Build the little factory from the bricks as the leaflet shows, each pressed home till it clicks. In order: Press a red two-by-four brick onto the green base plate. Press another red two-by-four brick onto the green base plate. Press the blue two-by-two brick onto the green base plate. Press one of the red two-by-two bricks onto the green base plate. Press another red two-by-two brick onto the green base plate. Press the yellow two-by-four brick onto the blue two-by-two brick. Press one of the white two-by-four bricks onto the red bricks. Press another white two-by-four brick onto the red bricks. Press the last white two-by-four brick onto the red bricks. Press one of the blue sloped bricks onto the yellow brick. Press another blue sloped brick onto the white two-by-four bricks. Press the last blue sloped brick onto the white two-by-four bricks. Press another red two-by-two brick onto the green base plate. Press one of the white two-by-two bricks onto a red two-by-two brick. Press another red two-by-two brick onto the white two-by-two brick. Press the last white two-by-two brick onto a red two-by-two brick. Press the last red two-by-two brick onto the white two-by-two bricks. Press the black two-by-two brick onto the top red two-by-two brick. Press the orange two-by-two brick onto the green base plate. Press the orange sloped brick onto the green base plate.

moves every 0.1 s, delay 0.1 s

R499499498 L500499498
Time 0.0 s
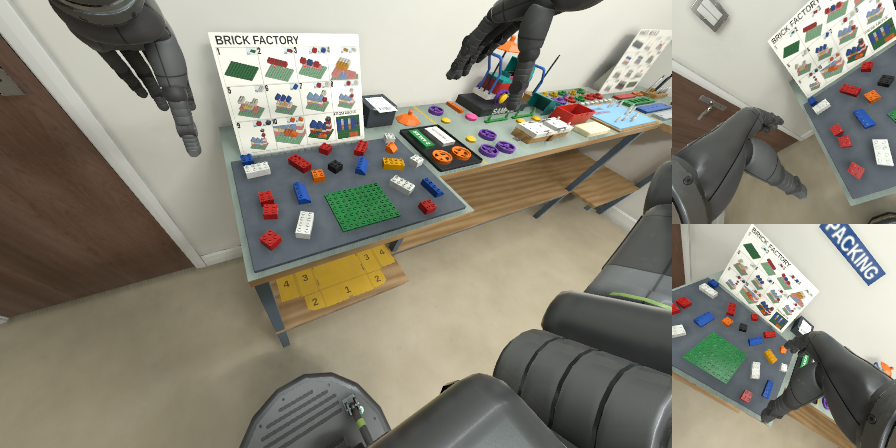C551 R559530345500600500456500590096t515488623i521606624m504606625r487607622l472604602e616537295 L455541320500600500544500410096t515512623i521394624m504394625r487393622l472396602e404514252 E473541

B500497500
B501489499
B503479497
R504500501 L503499501 B504468495
B505459494
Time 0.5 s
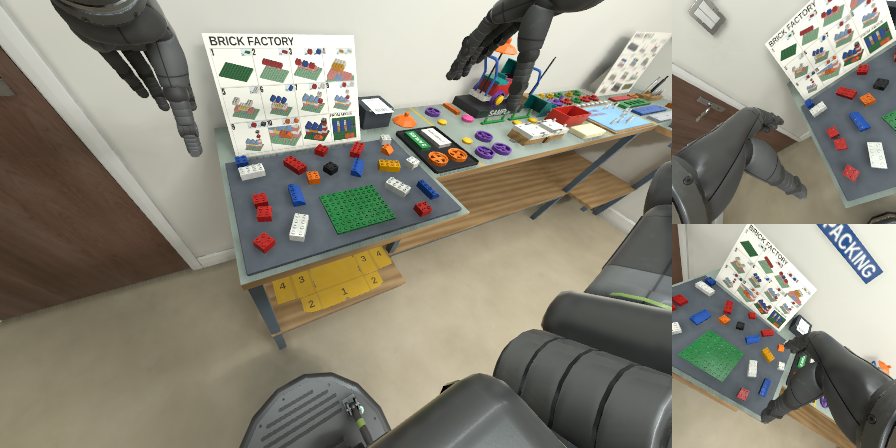C551 R559529346500600500456500590096t515488623i521606624m504606625r487607622l472604602e616537295 L455541320500600500544500410096t515512623i521394624m504394625r487393622l472396602e404514252 E474541

B506451494
B506446493
B506442493
B507440492
B507441492
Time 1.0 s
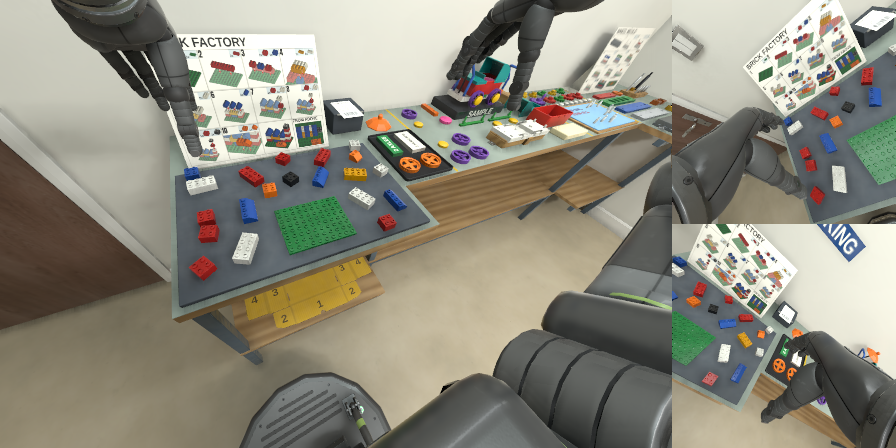C551 R559530345500600500456500590096t515488623i521606624m504606625r487607622l472604602e613537294 L455541320500600500544500410096t515512623i521394624m504394625r487393622l472396602e401514250 E473541

B507443492
B506447493
B505453494
B504462495
B503472496
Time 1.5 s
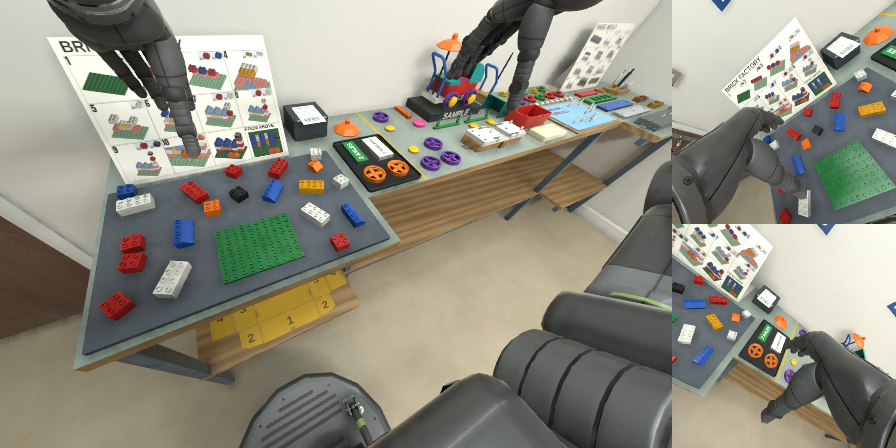C551 R559530345500600500456500590096t515488623i521606624m504606625r487607622l472604602e613537293 L455541320500600499544500410096t515512623i521394624m504394625r487393622l472396602e401514250 E473541

B502482498
B501492499
hold
hold
L500499499
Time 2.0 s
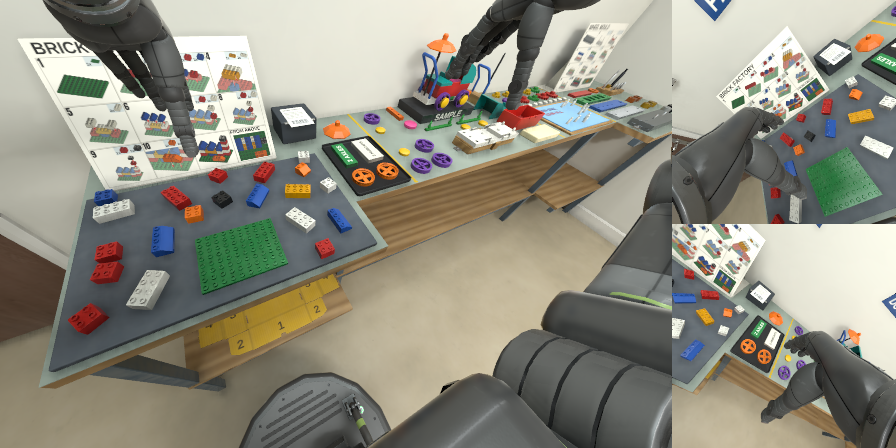C551 R559529345500600500456500590096t515488623i521606624m504606625r487607622l472604602e616537295 L454541320500600500544500410096t515512623i521394624m504394625r487393622l472396602e403514251 E473541

hold
hold
hold
hold
hold
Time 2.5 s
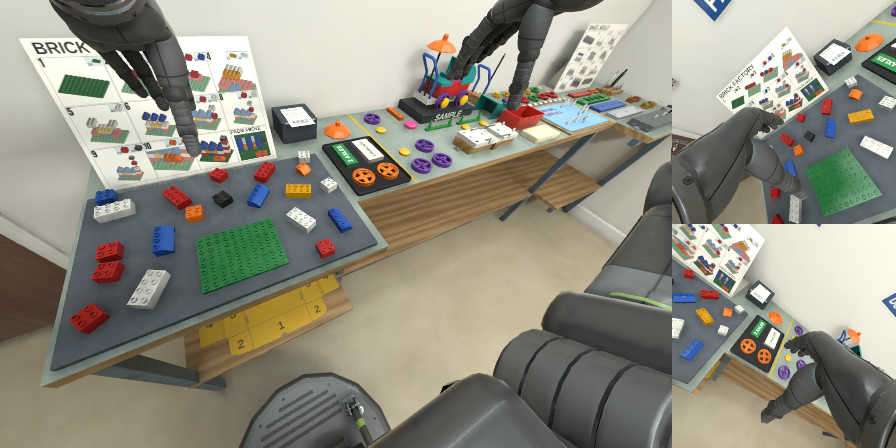C551 R559530345500600500456500590096t515488623i521606624m504606625r487607622l472604602e616537295 L455541320500600500544500410096t515512623i521394624m504394625r487393622l472396602e404514252 E473541

E507498
R500499499 E529493
L500499499 E560485
E585479
E592477
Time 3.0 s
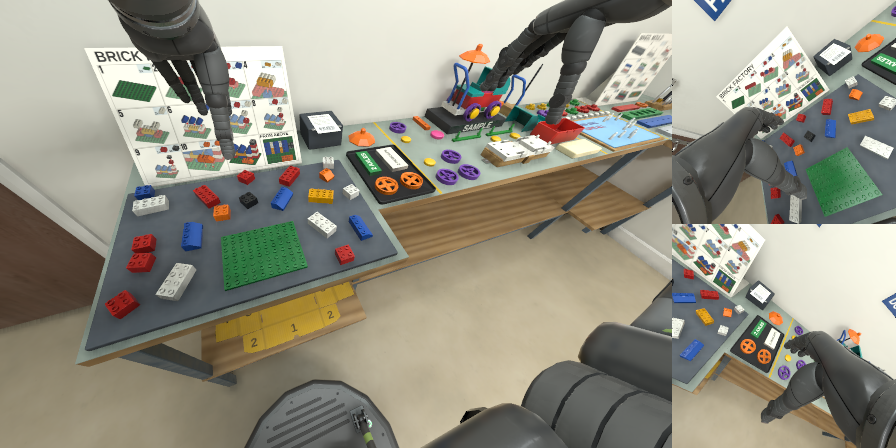C550 R576530335500600500469500595096t515488623i521606624m504606625r487607622l472604602e624538277 L468541325500600500531500405096t515512623i521394624m504394625r487393622l472396602e408514265 E482539

E576481
hold
hold
hold
hold
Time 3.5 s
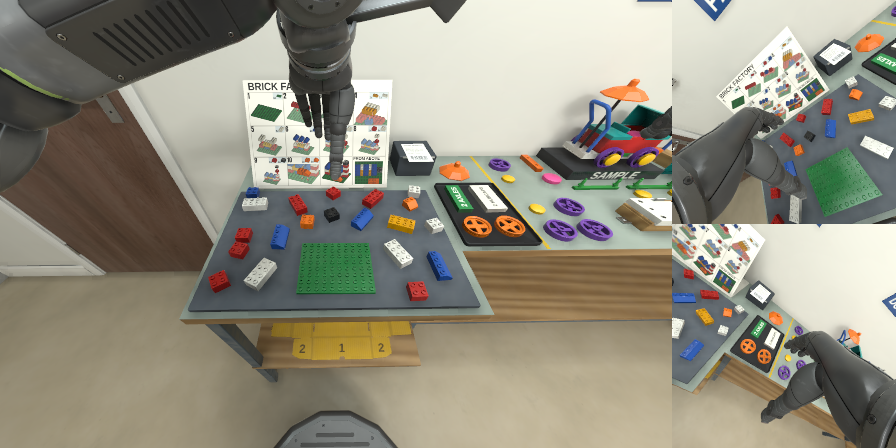C546 R605532307500600500499500600096t515488623i521606624m504606625r487607622l472604602e634539237 L499543329500600500501500400096t515512623i521394624m504394625r487393622l472396602e424516290 E500534

hold
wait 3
Li499500500m500513500r500505501
Li497500500m500539491r500528499l501515506
Li495500500m501556468r501560477l505546502
Li495500500m502546454r502559452l507563478
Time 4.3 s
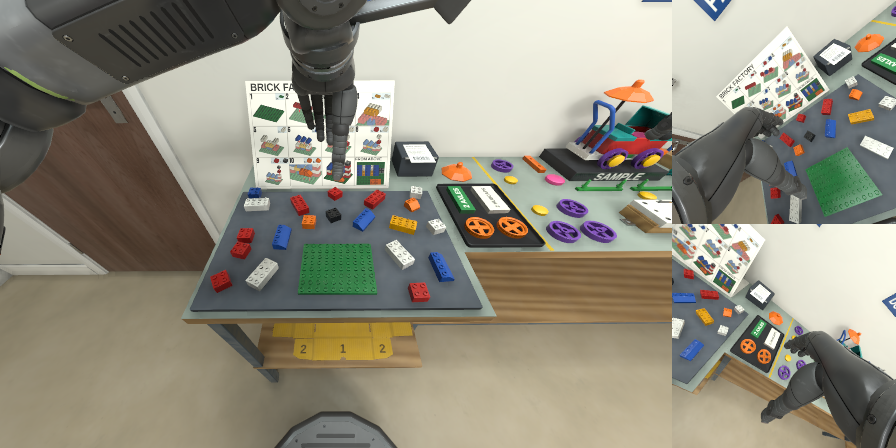C546 R605532306500600500500500600096t515488623i521606624m504606625r487607622l472604602e634539236 L500543329500600500501500400089t515512623i519394624m504421621r487412622l473405606e424516290 E500534

Lm502523460r504534448l506547454
Lr503508467l504519457
Lr500500488l500501478
Ll501500496
Lm500500499l501500498
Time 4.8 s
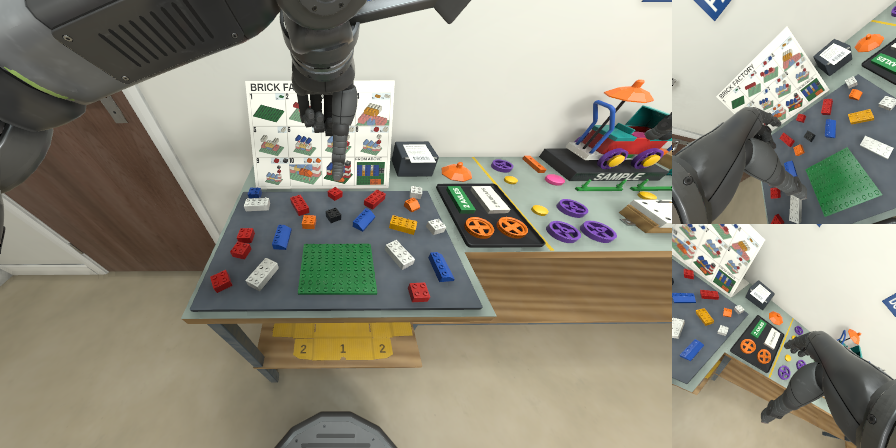C546 R605532306500600500500500600096t515488623i521606624m504606625r487607622l472604602e634539236 L500543329500600500501500400072t515512623i515395624m506456575r490460567l479462562e424516290 E500534

Rm500499500 Lr500500499
Ri498500500m500488501r500494501l500499500 Ll500499498
Ri496500500m500457488r500467498l502482507
Ri495500500m502442464r502438474l505451500
Rm502456455r502445453l507438474
Ri498500500m502480465r503469452l505456455
Rl503484459
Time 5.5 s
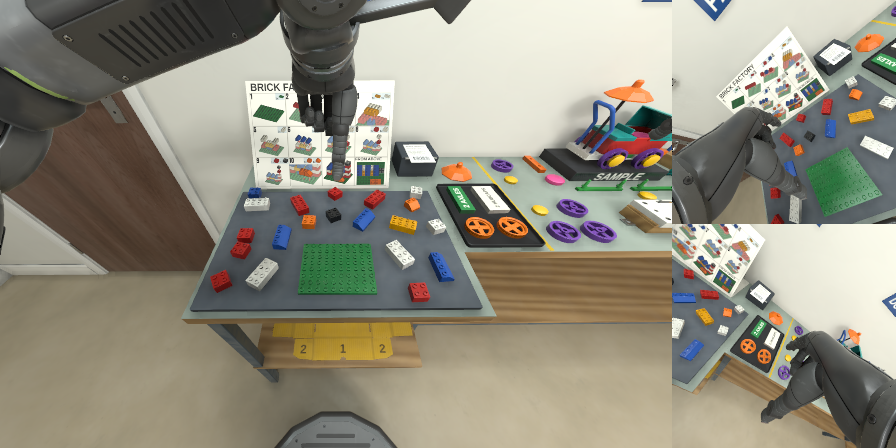C546 R605532306500600500500500600074t515488623i516605624m505548593r489547598l476555602e634539236 L500543329500600500501500400072t515512623i515395624m506456574r490460566l479461560e424516290 E500534

Rm500498493l500499479
Rm500500495
Rr501500498l501500498
Rr501500498
Rr500500498
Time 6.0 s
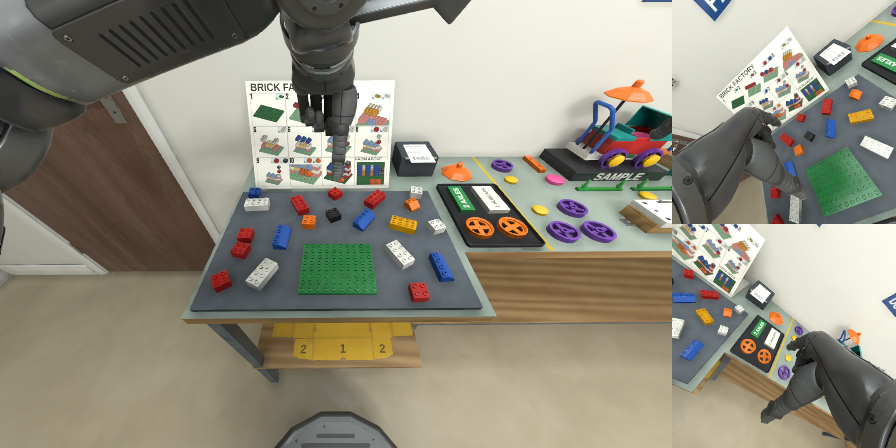C546 R605532306500600500500500600072t515488623i516605624m506544574r490539569l479539560e634539236 L500543329500600500501500400072t515512623i515395624m506456574r490460566l479461560e424516290 E500534

Rr500500498
hold
hold
Rr500501499
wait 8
R498499499
R495499501500500502500
R490500503500500505500
R484502507499500509500
R478504509499500513500
